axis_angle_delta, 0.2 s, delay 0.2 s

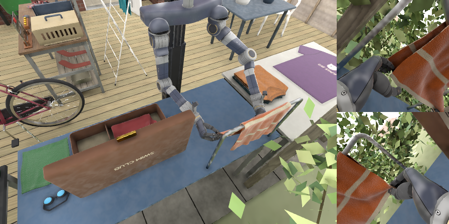R 702 -144 984, 69 72 -7, 72 -69 -7, 0, tips 15 42 125, 21 52 126, 4 50 125, -12 47 122, -28 49 110. L 743 117 953, 35 -94 -1, -94 -35 0, 60, tips 15 -9 124, 21 -84 126, 4 -84 126, -13 -84 122, -27 -87 110. Base. Camera 1014 -620 1806, -54 29 -79, 44 90 2

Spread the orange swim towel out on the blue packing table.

right position: 0.0 0.0 0.0; gripper: 0.0; thumb: 0.6 4.2 -2.6; index: -0.3 -2.7 -1.4; middle: 0.1 -1.1 -0.6; ring: 0.0 0.0 0.0; little: 0.0 0.0 0.0
left position: 0.1 -1.0 0.0; rotation: -0.33 -0.32 0.89 0.1; gripper: 6.0; thumb: 0.0 0.0 0.0; index: 0.0 0.0 0.0; middle: 0.0 0.0 0.0; ring: 0.0 0.0 0.0; little: 0.0 0.0 0.0
base: 0.0 0.0 0.0
